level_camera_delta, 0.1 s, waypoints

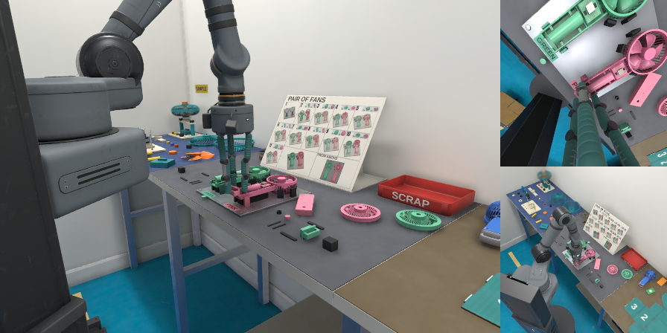R -45 258 765, 0 100 -1, 71 1 70, 31. Base. Camera 319, -1 26 96, 100 3 0

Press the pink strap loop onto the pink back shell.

R500505500501499500487 B500500500
